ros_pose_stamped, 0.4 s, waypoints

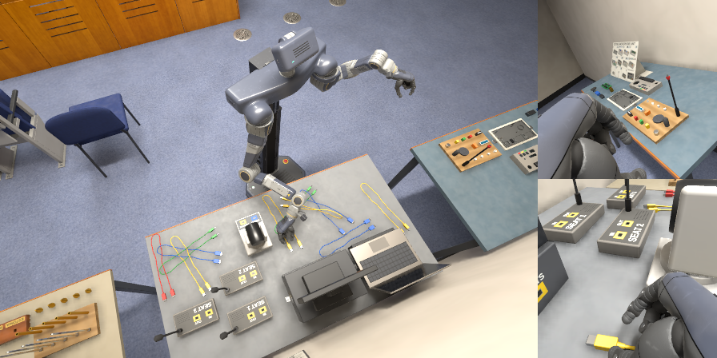R 501 -395 48, 58 -21 -79, -34 -94 1, 16, tips 15 25 125, 15 69 125, 7 44 74, -10 40 66, -22 39 59. L 410 470 431, 47 3 -88, -60 -72 -34, 17, tips 15 -24 124, 15 -69 125, 6 -44 74, -10 -40 66, -21 -39 59. Base. Camera 671 -679 1477, -32 28 -90, 67 74 0
right_pose: {position: {x: 0.5011, y: -0.3954, z: 0.0476}, orientation: {x: 0.932, y: -0.161, z: 0.319, w: 0.058}}
right_gripper: {position: 0.0157}
right_thumb: {thumb_x: 0.0152, thumb_y: 0.0254, thumb_z: 0.1246}
right_index: {index_x: 0.0154, index_y: 0.0686, index_z: 0.1252}
right_middle: {middle_x: 0.0066, middle_y: 0.0437, middle_z: 0.0741}
right_ring: {ring_x: -0.0096, ring_y: 0.0402, ring_z: 0.0658}
right_little: {little_x: -0.0217, little_y: 0.0395, little_z: 0.0590}
left_pose: {position: {x: 0.4103, y: 0.4701, z: 0.4311}, orientation: {x: -0.901, y: 0.360, z: -0.219, w: 0.102}}
left_gripper: {position: 0.0171}
left_thumb: {thumb_x: 0.0148, thumb_y: -0.0243, thumb_z: 0.1243}
left_index: {index_x: 0.0151, index_y: -0.0692, index_z: 0.1252}
left_middle: {middle_x: 0.0064, middle_y: -0.0436, middle_z: 0.0740}
left_ring: {ring_x: -0.0098, ring_y: -0.0400, ring_z: 0.0659}
left_little: {little_x: -0.0214, little_y: -0.0390, little_z: 0.0593}
base: {forward: 0.0000, left: 0.0000, turn_left: 0.000}

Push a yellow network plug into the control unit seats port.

right_pose: {position: {x: 0.4964, y: -0.3934, z: 0.0584}, orientation: {x: 0.932, y: -0.161, z: 0.319, w: 0.059}}
right_gripper: {position: 0.0154}
right_thumb: {thumb_x: 0.0153, thumb_y: 0.0255, thumb_z: 0.1246}
right_index: {index_x: 0.0153, index_y: 0.0684, index_z: 0.1252}
right_middle: {middle_x: 0.0066, middle_y: 0.0438, middle_z: 0.0743}
right_ring: {ring_x: -0.0104, ring_y: 0.0405, ring_z: 0.0656}
right_little: {little_x: -0.0216, little_y: 0.0395, little_z: 0.0591}
left_pose: {position: {x: 0.4106, y: 0.4697, z: 0.4311}, orientation: {x: -0.901, y: 0.361, z: -0.218, w: 0.103}}
left_gripper: {position: 0.0175}
left_thumb: {thumb_x: 0.0148, thumb_y: -0.0240, thumb_z: 0.1244}
left_index: {index_x: 0.0150, index_y: -0.0695, index_z: 0.1252}
left_middle: {middle_x: 0.0063, middle_y: -0.0438, middle_z: 0.0738}
left_ring: {ring_x: -0.0099, ring_y: -0.0402, ring_z: 0.0658}
left_little: {little_x: -0.0214, little_y: -0.0394, little_z: 0.0590}
base: {forward: -0.0001, left: -0.0007, turn_left: 0.000}
